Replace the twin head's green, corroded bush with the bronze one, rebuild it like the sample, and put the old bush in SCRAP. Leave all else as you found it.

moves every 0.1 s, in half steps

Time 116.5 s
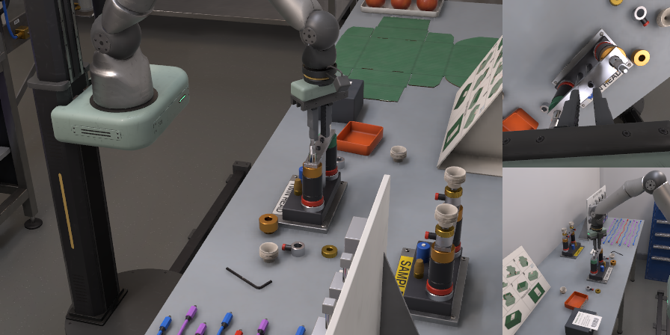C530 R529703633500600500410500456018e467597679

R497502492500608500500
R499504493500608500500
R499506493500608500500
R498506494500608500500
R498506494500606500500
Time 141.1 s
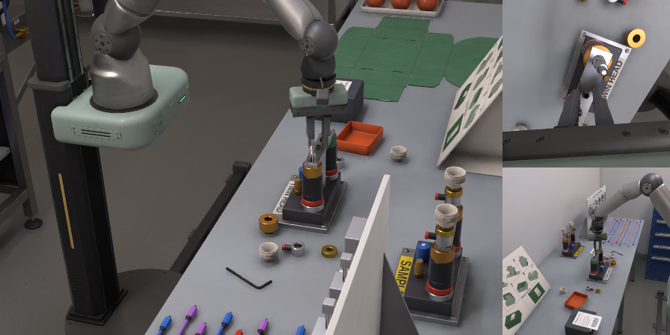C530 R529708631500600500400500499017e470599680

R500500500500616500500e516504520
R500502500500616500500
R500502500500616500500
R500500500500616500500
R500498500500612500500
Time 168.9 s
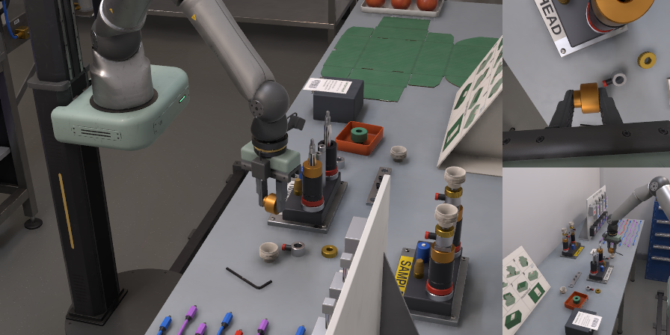C530 R503725603500600500577500436032e452608648

R451494503501608502500
R451502503501610502500
R453508502500610500500
R454512503498610501500
R458520502500604500500
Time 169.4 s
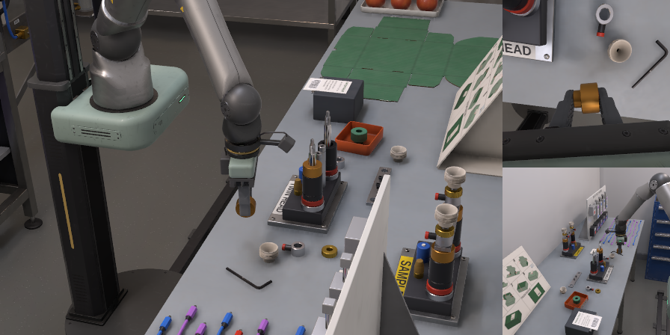C530 R490727604500600500483500401032e453603654

R470530501500578500500
R477540500501550502500
R490550500501524502500
R497556500500508500500
R500544500
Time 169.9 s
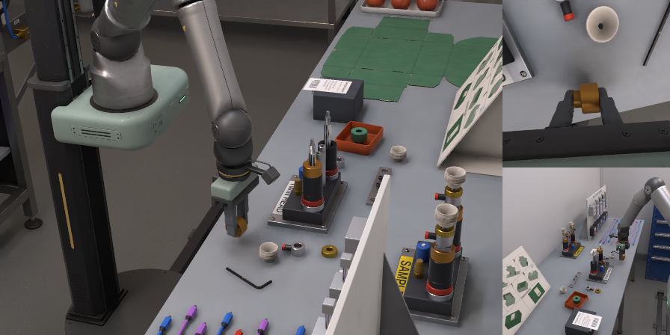C530 R486740604500600501451500413032e458609651

R500528500
R500516500
R500512500
R500506500
R500504500500500500514
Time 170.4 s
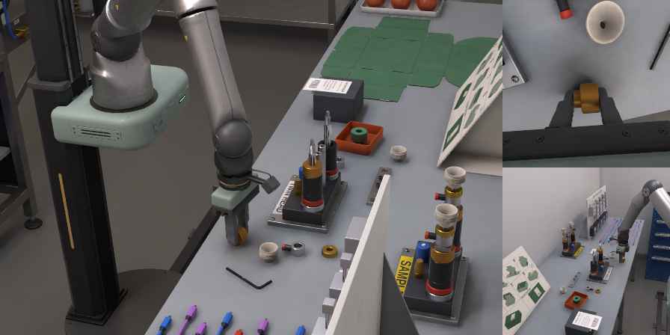C530 R486744604500600500452500413037e459612649

hold
hold
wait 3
R500486500
R500468500
R500452500
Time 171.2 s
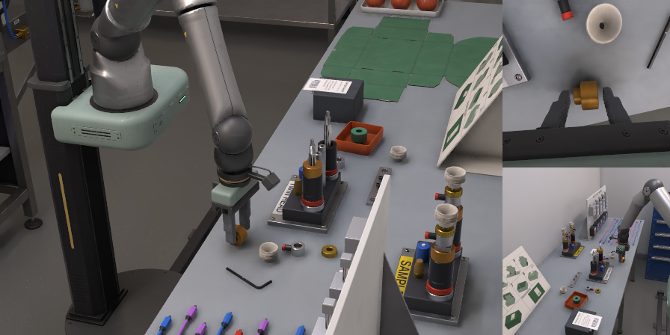C530 R486741604500600500452500413046e459610650

R500446500499498498500
R499458498498492497500
R499476496498482494504
R502492493496462485500
R502498493491444476503
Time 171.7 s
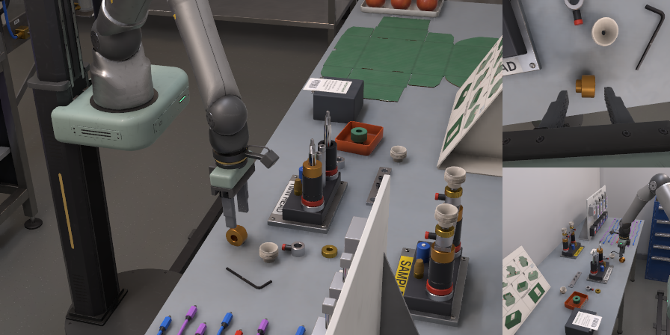C530 R486732603506600498466501406050e451604652

R502502496495432471500
R506504498498426468503
R503504498502426468500
R503502500506426469500
R502502503512426470500
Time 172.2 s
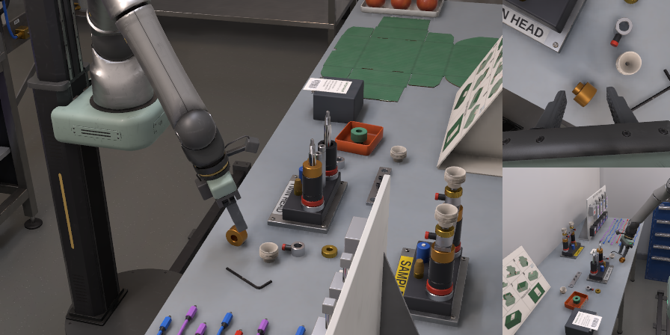C530 R487733602532594512533500406056e425610637

R501502504515426470500
R497504505519428472500
R496504508521430478503
R497506505519446485500
R498512504513464490500
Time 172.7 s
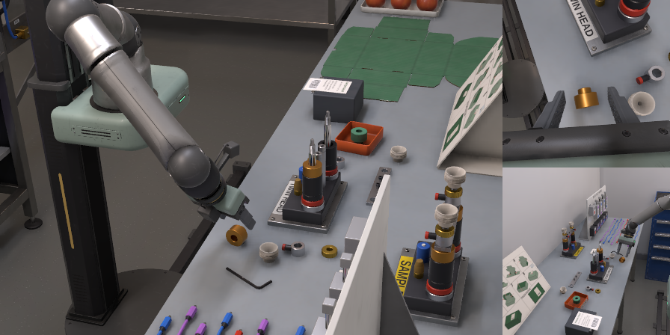C530 R486734604532581549583500445059e414631623

R498528504506482495500
R500542503
R500538500
R500526500500500500500
R499516498
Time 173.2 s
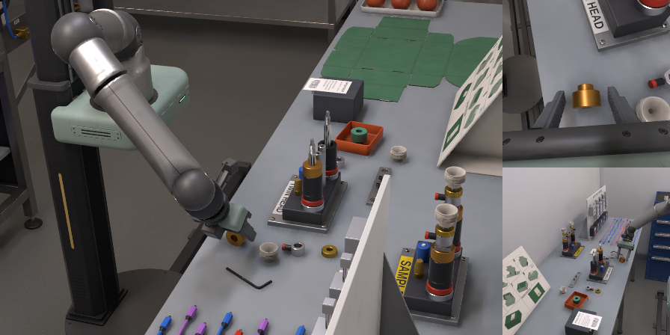C530 R486742604530579554588500452059e415640619

R499514498
R500508500
R500504500500500500460
R500500500500500500460
R500500500500500500460
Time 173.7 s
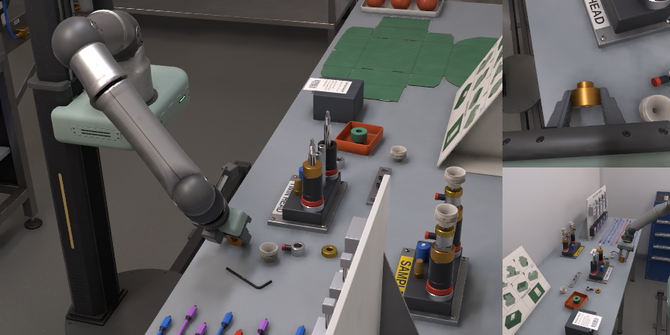C530 R486744604530579554588500452036e415641619

R500500500500500500490
R500500500500500500490
R500500500500500500490
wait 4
R500484500
R500470500
R500468500497500502500
R500474500494498505500
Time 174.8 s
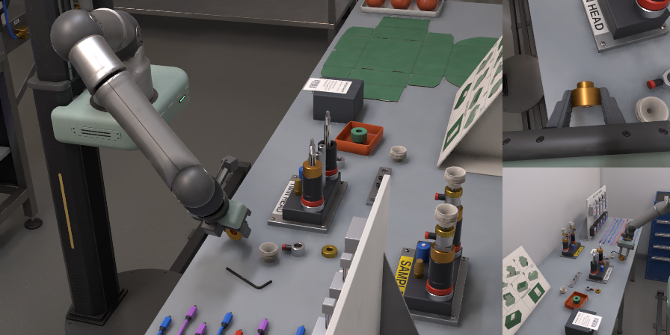C530 R486739604529580553588500452037e415637620

R498484501483492508500
R497496500473488514500
R497502500465488517500
R496504498461486518500
R495504497458486518500
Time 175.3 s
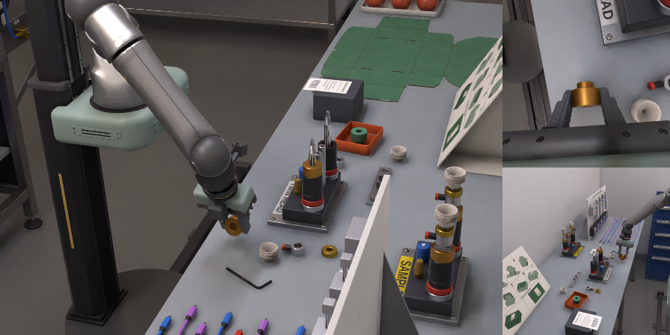C530 R485738604514594532592500461037e424624627

R496502495458486518500
R496500495458484515500
R496500495457484513500
R499500496457486513500
R499500496459486512500
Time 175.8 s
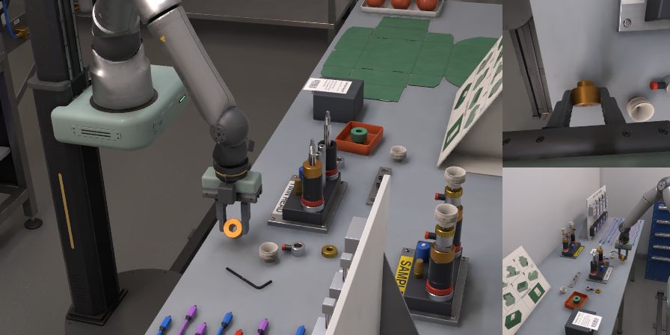C530 R484739603498600493597500474037e441610641

R499498496457486511500
R499496496459486509500
R502496496467488506500
R500498497475492504500
R499498498480496503500
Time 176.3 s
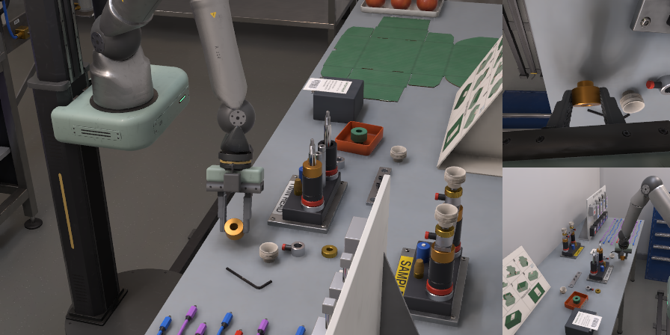C530 R484739601495592461599500486037e466606663

R499502498482496504500
R497504500484494505500
R497504500482494504500e626580627
R502494499481496502500e620600639
R506488495480494500500
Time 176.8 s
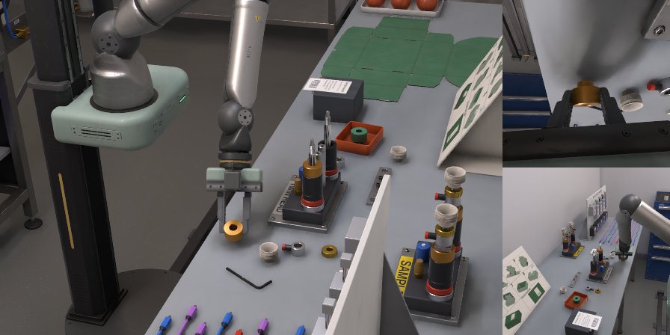C530 R484740601495584447600500491037e495622692

R503490495481494502500e559588588
R502494496480494503500e544582575
R500498497471492502500e545616592
R502498499463488501500e541652610
R503500498467490500500
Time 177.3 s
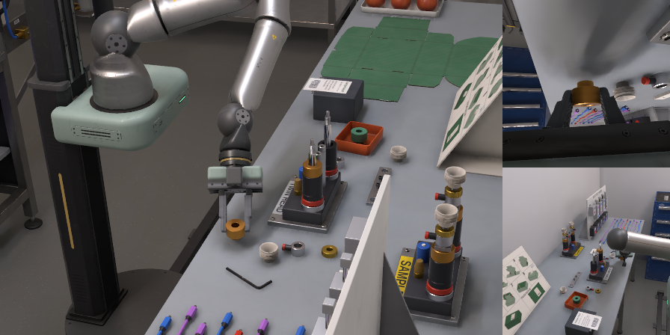C530 R485738601499569428600500499037e509652718

R502506499480494500500
R500514500490496500500
R498518501
R497518500
R499514498
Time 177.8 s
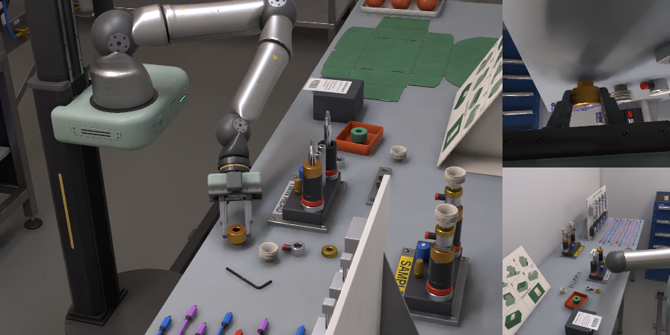C530 R485742600502561421600500502037e510669725

R500508500
R501504502500500500521
hold
R500504500
hold
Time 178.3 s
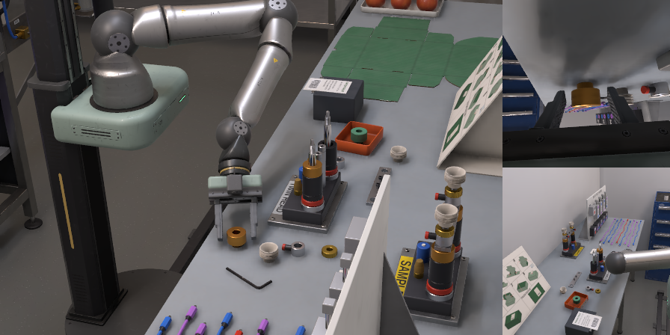C530 R485743600502561421600500502058e510670725

hold
hold
R500488500
R500476500
R498456501
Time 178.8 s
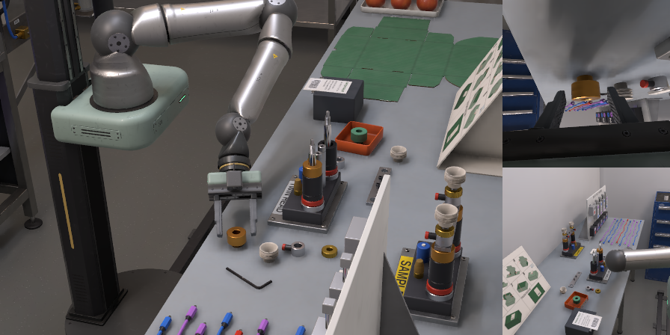C530 R485739600502562421600500502058e510668725

R498440501
R500434500
R500438500
R500450500
R502464499
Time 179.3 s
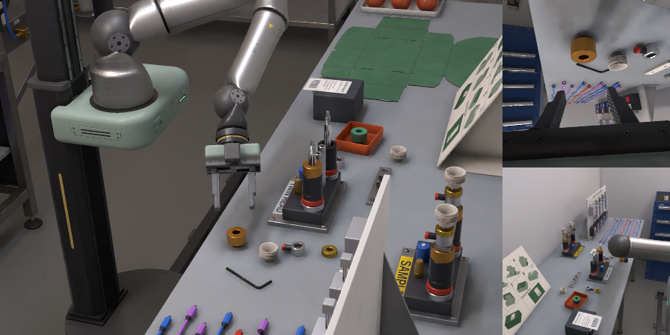C530 R485724600502562421600500502058e507650725

R502476499
R500482500
hold
R500498500
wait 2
R499502498500502500500
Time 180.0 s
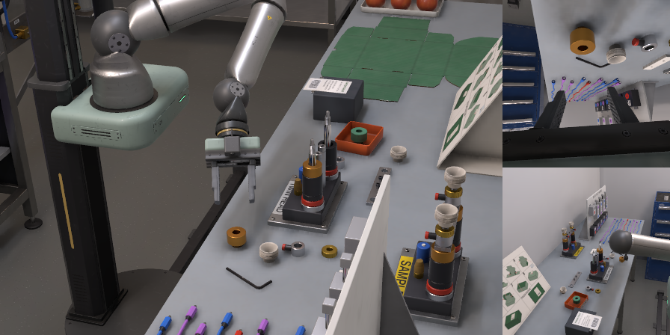C530 R485721600502561421600500502058e506645725

R496506495502504499500
R490512490502510499500e497478474
R480520485504518499500e494464454
R475526481508524497500e489454437
R472530481509530495500e483442427
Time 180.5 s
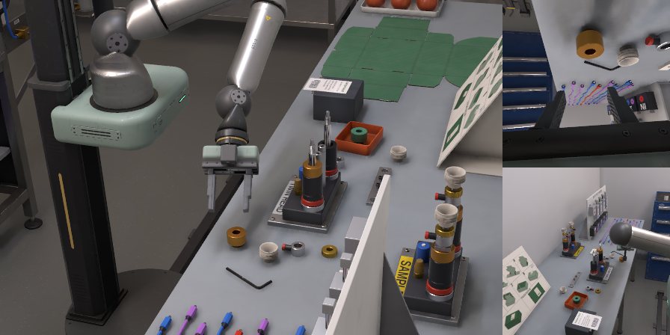C530 R481725597493564424599499489058e505638716

R473530485511534494500e472434413
R478524492515538493500
R484516500521540491500
R494504505523540490500
R502490509523538487500
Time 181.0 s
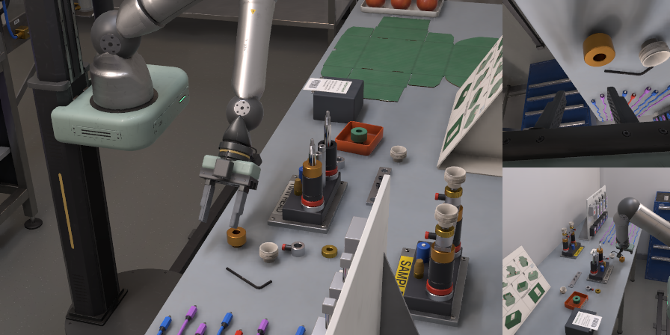C530 R476730596473576441589496454058e493619692

R510476513524534486500
R515464516524530486500
R518456516523526487500
R518454516521520488500
R516456513517514489500
